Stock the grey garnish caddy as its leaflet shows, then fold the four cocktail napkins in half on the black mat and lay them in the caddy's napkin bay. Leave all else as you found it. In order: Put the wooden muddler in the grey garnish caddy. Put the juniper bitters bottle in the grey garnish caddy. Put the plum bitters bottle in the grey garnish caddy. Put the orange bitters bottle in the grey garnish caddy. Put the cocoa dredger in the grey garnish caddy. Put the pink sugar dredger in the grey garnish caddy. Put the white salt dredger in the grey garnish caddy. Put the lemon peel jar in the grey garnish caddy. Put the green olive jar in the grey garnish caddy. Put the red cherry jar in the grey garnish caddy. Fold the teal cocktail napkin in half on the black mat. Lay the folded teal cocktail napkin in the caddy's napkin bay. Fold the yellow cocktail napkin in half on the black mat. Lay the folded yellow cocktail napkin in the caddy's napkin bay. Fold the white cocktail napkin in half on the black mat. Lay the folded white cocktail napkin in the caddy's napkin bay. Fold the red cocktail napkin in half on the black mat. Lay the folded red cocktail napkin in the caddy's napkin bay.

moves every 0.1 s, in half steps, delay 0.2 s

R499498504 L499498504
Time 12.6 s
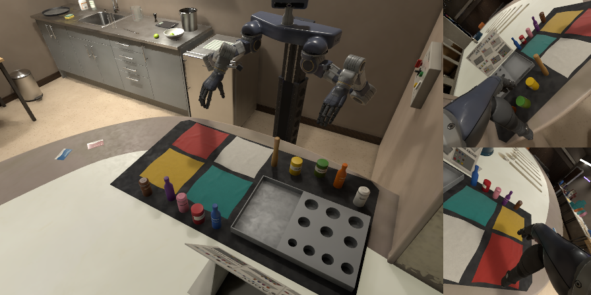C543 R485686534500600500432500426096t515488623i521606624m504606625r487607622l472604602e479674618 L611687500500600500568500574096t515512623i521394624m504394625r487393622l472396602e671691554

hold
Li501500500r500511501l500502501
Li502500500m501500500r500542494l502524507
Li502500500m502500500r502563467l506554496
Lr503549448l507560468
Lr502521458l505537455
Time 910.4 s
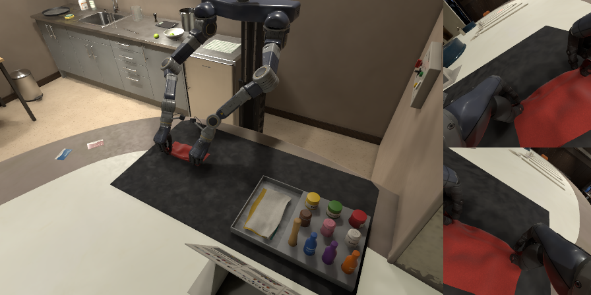C543 R422746510514599492451500413000t515536625i516557626m506544574r490540566l479539559e420679614 L459746490484598509552501586000t515461624i516443626m507456572r490460565l479461559e545653526

Rt500506500i501494499 Li501506499
Rt500507499i501494498 Lt500495500i501506498
Rt500505499i501493498 Lt500495500i501506498
Rt500509497i501490497m500500499 Lt500496500i500501500
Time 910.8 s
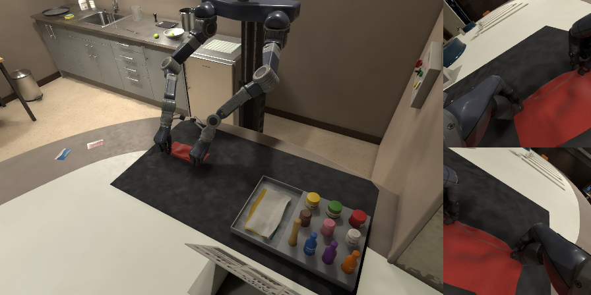C543 R423746510514599492451500413000t515540626i517554626m506544574r490540566l479539559e420679614 L459746490484598509552501586000t515459625i517449626m507456574r490460566l479461560e545653526

Rt501516494i502483494m500500497r500500497l501501498 Lt501492496i501508497m500500499r500500499l500500499
Rt502522491i504477491 Lt502485493i503517493m500500497r500500497l501500497
Rm500500497r500500497l501500497 Lt502480491i504521491
Rm500500497r500500497l500500497 Lm500500497r500500497l501499497
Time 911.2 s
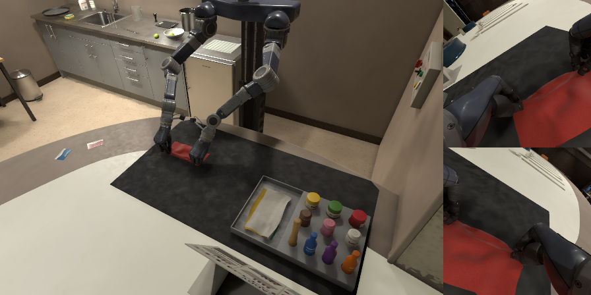C543 R423746510514599492451500413000t515540626i516552626m506544572r490541564l479539558e420679614 L459746490484598509552501586000t515458625i518449625m507456573r490460565l479461559e545653526

Rt502524490m500500497 Lm500500497r500500497l501500497
Rm500500497r499500497l500500498 Lm500500497r500500497l500500498
Rt502524491m500500497r499500497l500501498 Lm500500497r500500497l500500498
Rm500500497l500501498 Lm500500497r500500497l500500498
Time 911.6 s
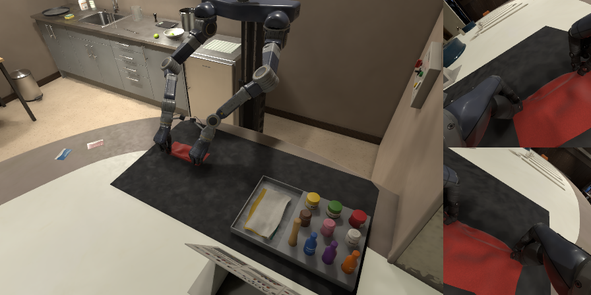C543 R423746510515599492451500413000t515539626i517552626m506544568r490540560l479539555e420679614 L459746490484598509552501586000t514458625i517450625m507456569r491460561l479461555e545653526

R502498502m500500497r500501498l500501498 L504502501m500500497l500499498
R502494502m500500497r500501498l500501498 L504498501m500500497r499499498l500499498
R502492502498500500500m500501498 L504494503m500500497
R502486502m500501498r500501499l500501499 L503490505m500499498l500499499
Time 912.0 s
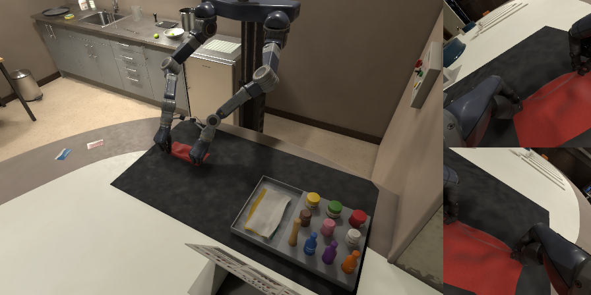C543 R423746510515599492451500413000t515539626i516552626m506544564r490541557l478541552e420679614 L459746490484598509552500586000t513458625i517450625m507456565r490460558l479460552e545653526

R504484503 L503484505r500499499
R503482505r500502499 L505482505l500499499
R505482505 L505482507r500499499l500499499
R503482505 L503484507r500498499
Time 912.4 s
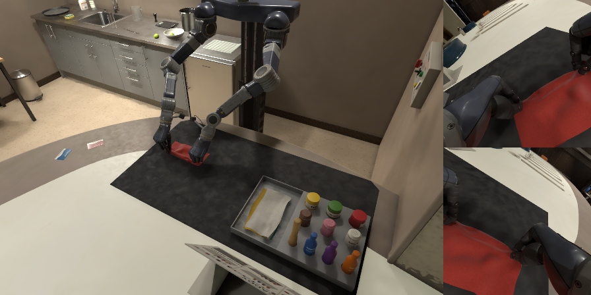C543 R423744510515599491451500413000t515539626i516552626m506545563r490542556l478542551e419679615 L459744490484598509552501586000t513458624i517450625m507455563r490459557l478459551e546652525

R501484504 L501484504e498488498
R501486504 L501486504e494486499
R503488505 L503488505t503489496i502509496e496490499
L503492505t502495498i501504499m500500499r499499499e500496500
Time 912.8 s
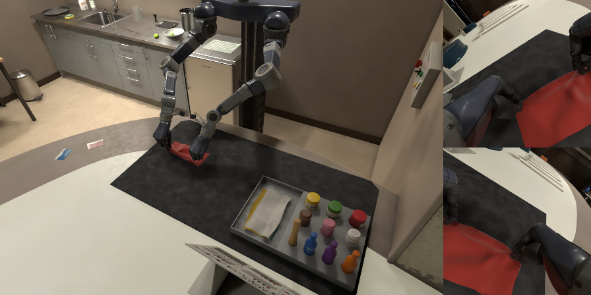C543 R423740511515599491451500413000t515539626i516552626m506545562r490543556l478542551e418678616 L460741491484598509552501586000t513458624i517450625m507455563r490457556l478458551e547648524

R504496503 L503496505t502497498i501502499m500501502r500501502l501501502
Lt502496498m500501504r500501503l501501503
Lt501496498m500501504r500501504
Lt501496499i500499500m500500505r500501504l500501503
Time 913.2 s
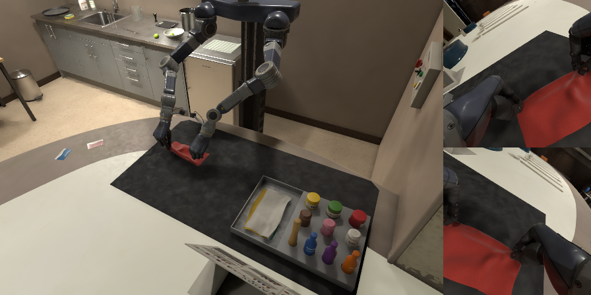C543 R423739511515599491451500413000t515539626i516552626m506545562r490543556l478542551e418678616 L460739491484598509552501586000t514461624i518451625m507456565r490458558l479459552e547648524

Lm500500504r500501504l500501503
Lm500500504r500501503l500501503
Lt501496499
Li500498501m500500502r500500501l501500502
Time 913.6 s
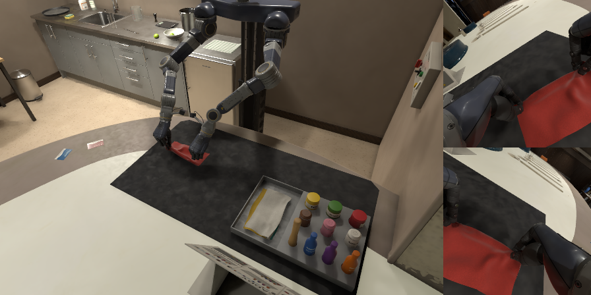C543 R423739511515599491451500413000t515539626i516552626m506545562r490543556l478542551e418678616 L460739491484598509552501586000t514462625i518451625m507456571r490459563l478461557e547648524

Lr500500501
Lr500500501
Lt501495498i501502499
Lt501501499i500496500
L499498504t501513500i499484501m500500502r500500501l500500501
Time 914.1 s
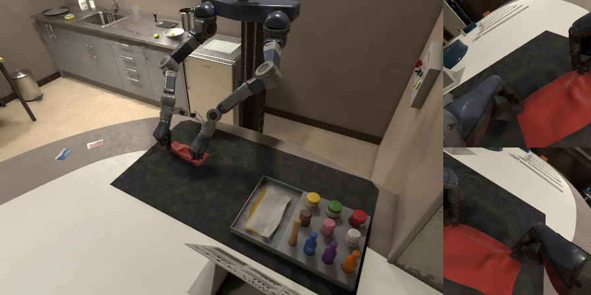C543 R423739511515599491451500413000t515539626i516552626m506545562r490543556l478542551e418678616 L460740491484598509552501586000t514461624i518449626m507456572r490459564l479460558e547648524

R502496502 L495498505502500502500t501520500i499477501r500500502
L493498505501500504500t500518500i497477500
R502494502 L493498505501500504500t500510500i498488499
L493496505503500505500t500503500
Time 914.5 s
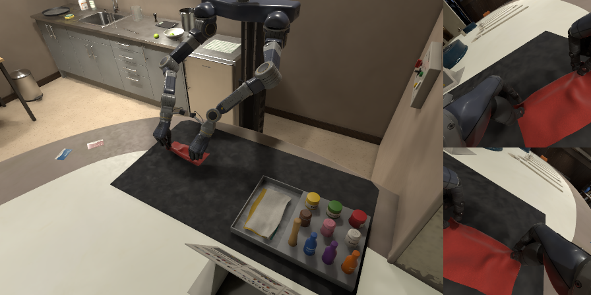C543 R423739511515599491451500413000t515539626i516552626m506545562r490543556l478542551e418678616 L459739491484598509552500586010t515472624i517437627m507456574r490459565l479461559e547648524

R502496502498500498500 L493496505503500505500i500501499
R502496502 L493498505501500504500
R501496504 L493498507501500504500t500499500
R501496504 L493498507503500505500
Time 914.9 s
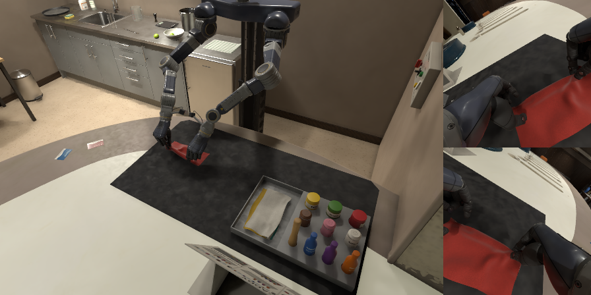C543 R423738511515598491451500413000t515539626i516552626m506545562r490543556l478542551e417678617 L457739492481597511552501586026t515481624i515425626m507456574r490459566l479460559e547649524

R504496503 L493500505503500505500i499501500
R504494503 L495502505503500505500
R502494502498502498500 L497506506
R502496502 L499510504
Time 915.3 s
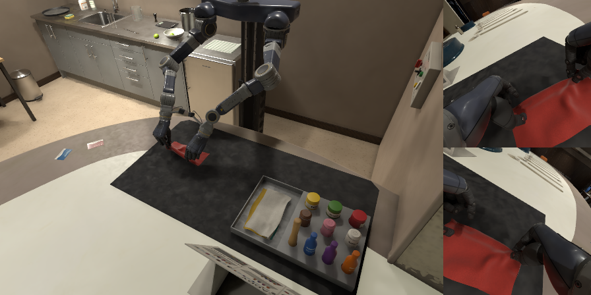C543 R424738511516598491451500413000t515539626i516552626m506545562r490543556l478542551e417678617 L455739493477596513552500586024t515481624i515426625m507456574r490459566l479460559e547650525

R504496503 L499510504
L501510504
R502496502 L501512504
R502496502 L502512502
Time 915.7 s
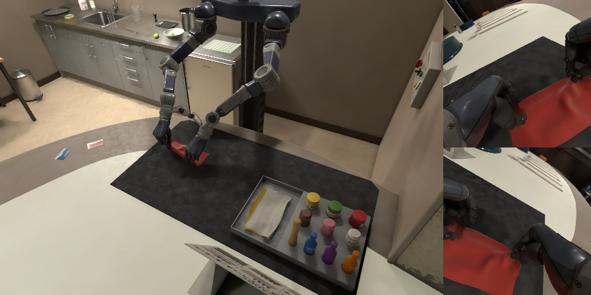C543 R424737511517598490450500413000t515539626i516552626m506545562r490543556l478542551e417678617 L454741493476596514552500586024t515480624i515426625m507456574r490459566l479460559e546652525

R502496502498500500500 L502510502
R502496502 L504508503
R502496502 L504506503
R502496502500500498500 L504506503
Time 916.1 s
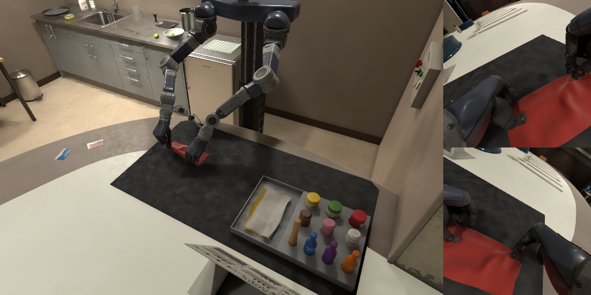C543 R424736511517598489450499413000t515539626i516552626m506545562r490543556l478542551e417678618 L454744493476596514552500586024t515480624i515426625m507456574r490459566l479460559e545654526

L501504504
L501502504
hold
hold
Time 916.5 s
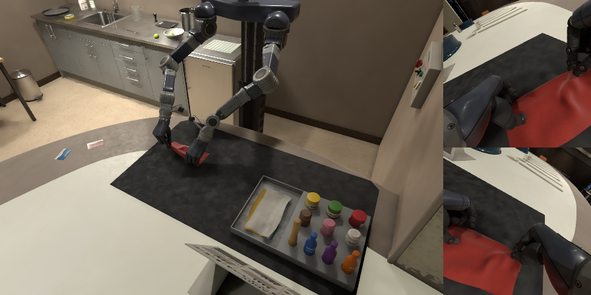C543 R424736511518598489450500413000t515539626i516552626m506545562r490543556l478542551e417678618 L454746493476596514552500586024t515480624i515426625m507456574r490459566l479460559e545655526

hold
Lt500492500i500509500
L503498505t500489500i500512500
Lt500489500i500508500
L505498505t500497500i501505500
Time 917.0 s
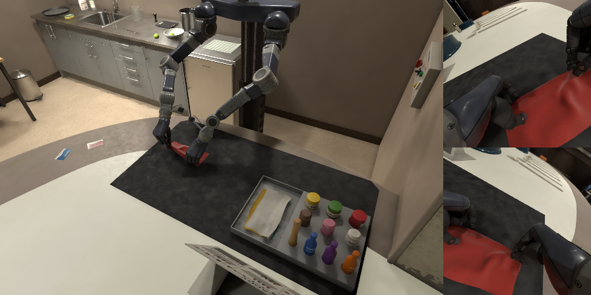C543 R424736511518598489450500413000t515539626i516552626m506545562r490543556l478542551e417678618 L454746493476596514552500586018t515476624i515431626m507456574r490459566l479460559e545655526

L505498507t500497500
Lt501496499i501507498
L503498505t502485496i503516495m500500497r500500498l500500498
Lt502480493i503521492r500500497e494496501
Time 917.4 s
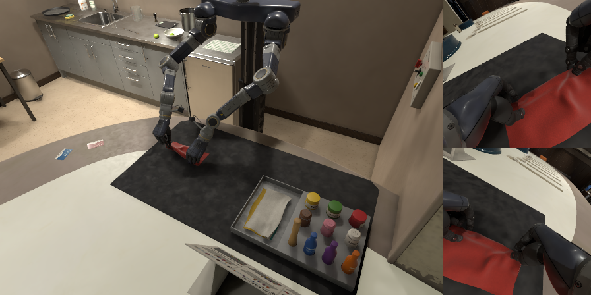C543 R424736511518598489450500413000t515539626i516552626m506545562r490543556l478542551e417678618 L454746494476596514552500586007t515469624i516438626m507456574r490459566l479460559e545655526

L503500505t501487495i502512495m500500497r500500497l501500497
Lt500493498i501506498m500500497r500500497
Lt500497499i500503499m500500497r500500497l501499498
L503498505t500499500i500501500m500500497r500500497l500500498
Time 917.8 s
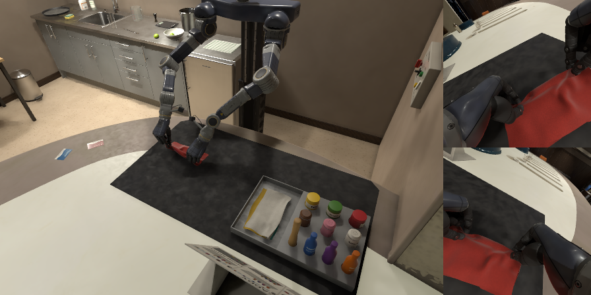C543 R424736511518598489450500413000t515539626i516552626m506545562r490543556l478542551e417678618 L454746494476596514552500586000t516462622i517448623m507456571r490459563l479460556e545655526

Lt500500501i500500501m500500497r500500497l500500498
Lt500501501i500499501r500499498l500499498
Lm499500500r500499500l500499500
Lm500500502r500500502l500500502
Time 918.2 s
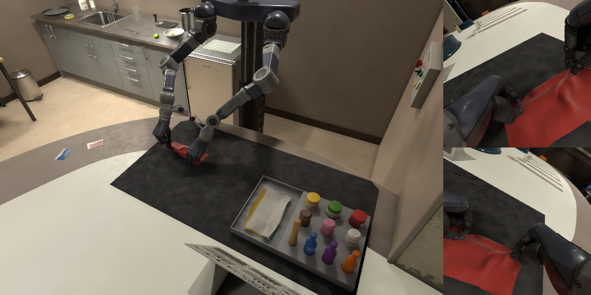C543 R424736511518598490450500413000t515539626i516552626m506545562r490543556l478542551e417678618 L455746494476596514552500586000t516463623i517447624m507456567r490459560l479460554e545655526

Lt500501500m500500503
Lt500499500i500501500m500500503r500500503l500501502
Lt500494498i501506498r500500501
Lt501487495i502512495m500500499r499499499l500500499
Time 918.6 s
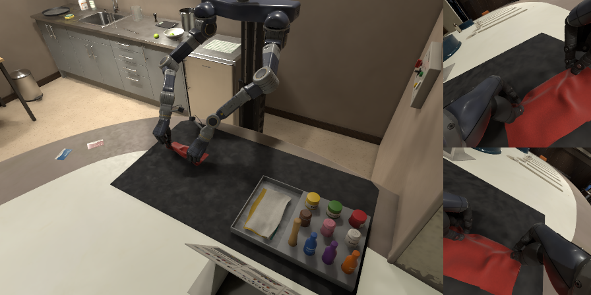C543 R424736511518598490450500413000t515539626i516552626m506545562r490543556l478542551e417678618 L455746494476596514552500586000t516463624i517447624m506456570r490459562l479460556e545655526

Lt501485494i502515494m500500497r499500497l501499498
Ll501499498
L501500504m500500497r500499497l500499498
Lt502484494m500500497r500499497l500500498
L504500503i503514494m500500497l500499498
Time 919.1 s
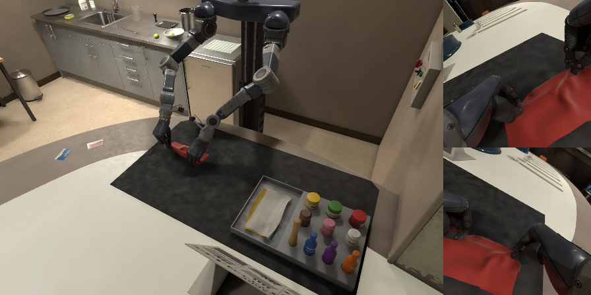C543 R424736511518598489450500413000t515539626i516552626m506545562r490543556l478542551e417678618 L454746494476596514552500586000t515463623i517448624m506456567r490459559l479459553e545655526

L504500503m500499497r500499498
Ll500499499
Li500515493
hold
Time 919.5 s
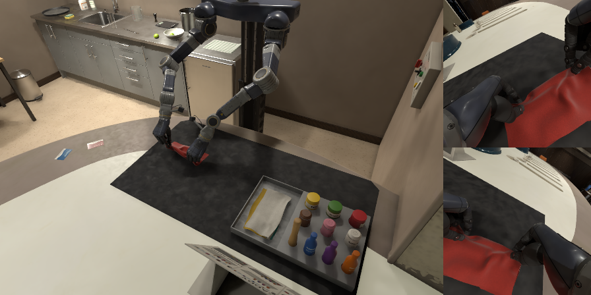C543 R424736511518598489450500413000t515539626i516552626m506545562r490543556l478542551e417678618 L455746494476596514552500586000t517463624i520449625m506455563r490458556l478458551e545655526

R502498502
hold
L502496502
R502496502 L503494505
R503496505 L503490505
R503494507498500500500 L503486505
R503494507 L505482507498500500500
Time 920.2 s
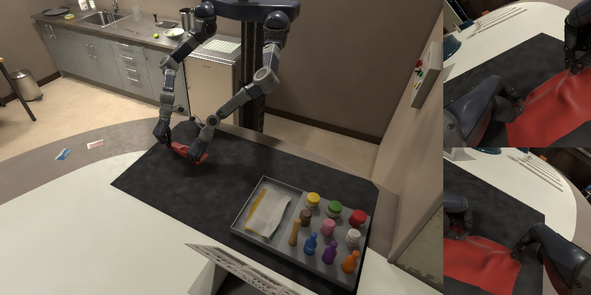C543 R424736511518598489450500413000t515539626i516552626m506545562r490543556l478542551e417678618 L455746494476596514552500586000t517462623i521449625m506455563r490457556l478458551e545655526

R505492507 L504480509
R505492507498500498500 L504478509
R503492507 L505476507
R503490507 L507476507e503480494
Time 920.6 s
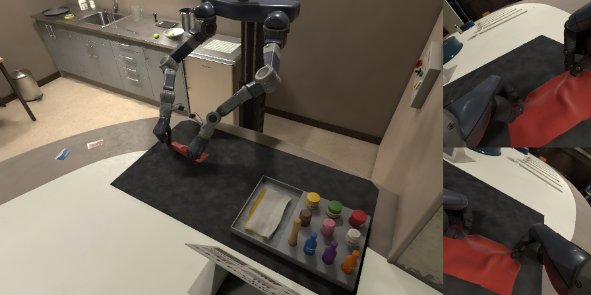C543 R424734512519598488450499413000t515539626i516552626m506545562r490543556l478542551e416679620 L455741495477596513552501586000t517462623i521449625m506455563r490457556l478458551e548652525

R505490507e493494503 L507476507498500498500
R504490509498500498500e493494503 L505476507
R503490507 L505478507
R503492507 L505478507
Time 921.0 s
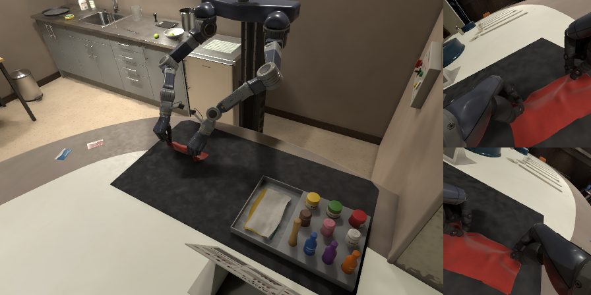C543 R425733513520597488450499413000t515539626i516552626m506545562r490543556l478542551e415678621 L456736496478597512552501586000t517462623i521449625m506455563r490457556l478458551e549648524

R503492507498500500500 L505480507
R503494507 L505482507
R503494505 L503484505
R503496505 L503490505
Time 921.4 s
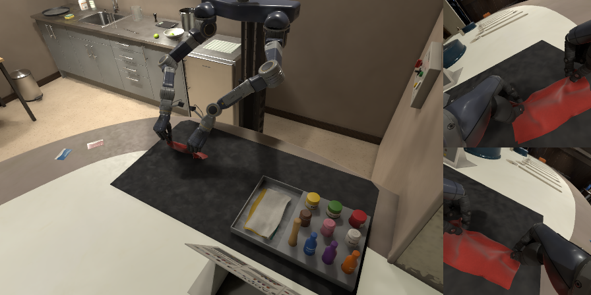C543 R425731514520597487450498413000t515539626i516552626m506545562r490543556l478542551e415678623 L457732497478597512552501586000t517462623i521449625m506455563r490457556l478458551e551645523

L504494503
R502498502 L502496502498500500500
hold
hold
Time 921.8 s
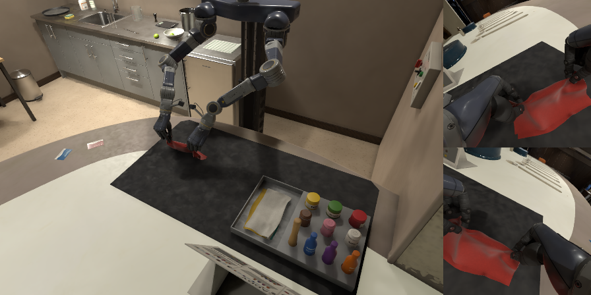C543 R425731514520597487450499413000t515539626i516552626m506545562r490543556l478542551e415679623 L457731497478597512552502586000t517462623i521449625m506455563r490457556l478458551e551644523

hold
R503496505 L503496505
R503492505498498500500 L505492507
R505488507 L507488507
R506484509 L508484510
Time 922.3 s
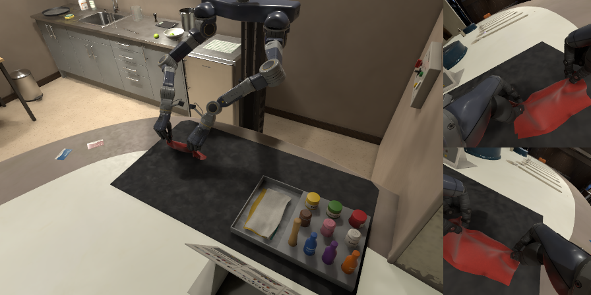C543 R425731515520597487450499413000t515539626i516552626m506545562r490543556l478542551e415678623 L457731497478597512552502586000t517462623i521449625m506455563r490457556l478458551e552644523

R508480512 L508480514
R510476514 L509476516500498500500
R510474514500498500500 L511474516e511480498
R510472514 L513474517e511476498
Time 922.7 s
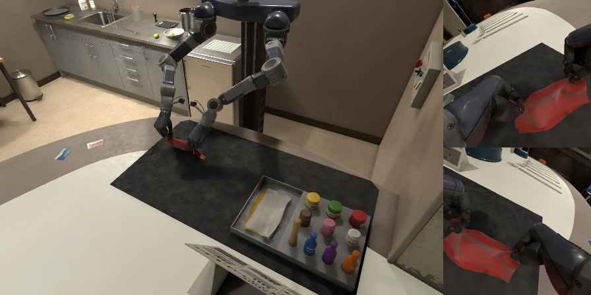C543 R426728516521597486451498413000t515539626i516552626m506545562r490543556l478542551e414678625 L458728499478597511552502586000t517462623i521449625m506455563r490457556l478458551e554643522

R511474516500498500500 L513476519500498500500
R511476516 L511476518
R512478514500498500500 L511478516
R512478514 L513480517
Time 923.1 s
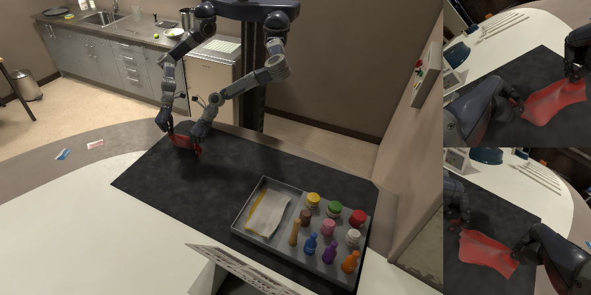C543 R429722519521597486452498412000t515539626i516552626m506545562r490543556l478542551e412678627 L461722503477597511550502587000t517462623i521449625m506455563r490457556l478458551e557638522

R511480516500498500500 L513480519500498500500
R511482516e492494509 L512482521
R513482519500498498500e492494509 L514484523
R514482521e494496509 L516482523500498500500
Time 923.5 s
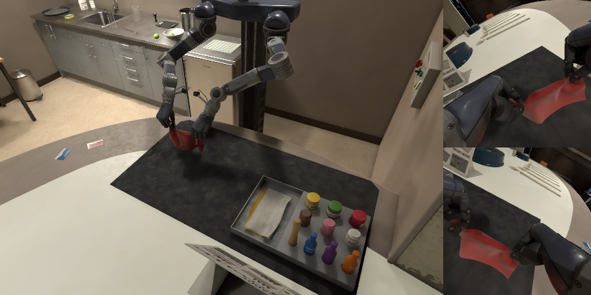C543 R430718522521597486453498412000t515539626i516552626m506545562r490543556l478542551e412677629 L463718505477597511549502587000t517462623i521449625m506455563r490457556l478458551e560636522

R516482521500498500500 L518482524
R518484524 L518482526e512482500
R518484524500498500500 L518484526500498500500
R516484523 L518484526
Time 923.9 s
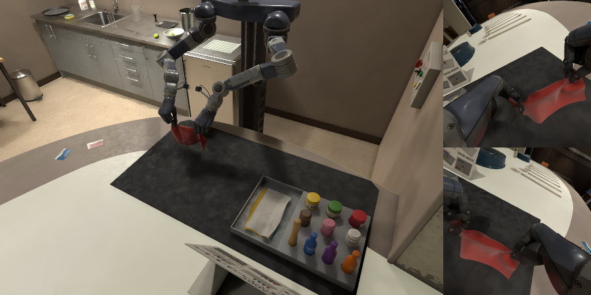C543 R434714526522597486454498411000t515539626i516552626m506545562r490543556l478542551e410677632 L466714511477597510548502588000t517462623i521449625m506455563r490457556l478458551e564633522

R516484523500498500500 L518484526
R514484521500498500500 L516484523500498500500
R515486519500498500500 L516486521
R515488519500498500500 L514488521e502488502
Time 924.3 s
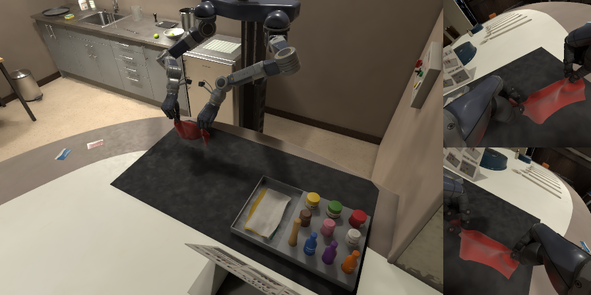C543 R437710531522597486455497411000t515539626i516552626m506545562r490543556l478542551e410677635 L470710516477597510547502588000t517462623i521449625m506455563r490457556l478458551e567631522

R511490516 L511490518
R508490514500498500500 L509492516
R506492509 L508494512500498500500
R505496507 L507496507
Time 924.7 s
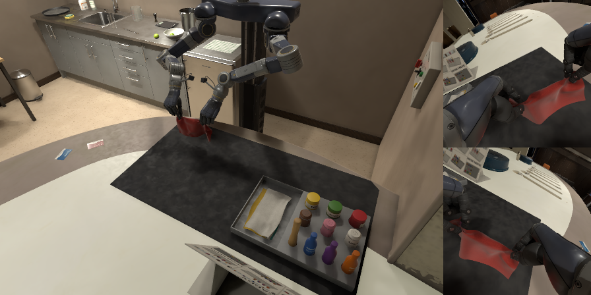C543 R439708534522597487456498410000t515539626i516552626m506545562r490543556l478542551e410678636 L472708519477597510547502588000t517462623i521449625m506455563r490457556l478458551e568629522

L503498505
hold
hold
hold
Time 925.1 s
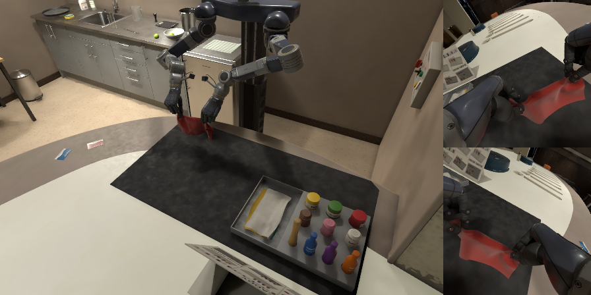C543 R440707536522597487457497410000t515539626i516552626m506545562r490543556l478542551e409678637 L473707521477597509546502589000t517462623i521449625m506455563r490457556l478458551e569629522

hold
hold
hold
hold
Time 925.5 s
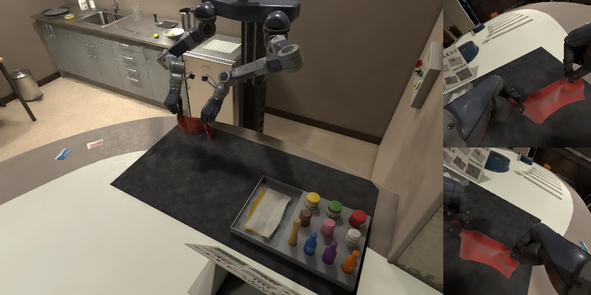C543 R440707535522597487457498410000t515539626i516552626m506545562r490543556l478542551e409678637 L473707521477597510546502589000t517462623i521449625m506455563r490457556l478458551e569629522

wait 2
B501501500
B506506502
B512513504
B519521505
L508502491502500500500 B525527507
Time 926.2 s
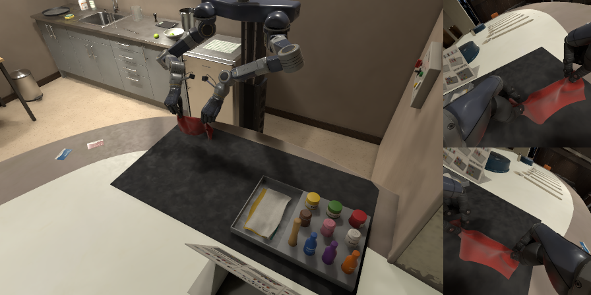C543 R441707533523596486457497410000t515539626i516552626m506545562r490543556l478542551e411677633 L474707518477597509545503589000t517462623i521449625m506455563r490457556l478458551e570629519

L508502491 B531533509
B536539511
B540543512
B542546513
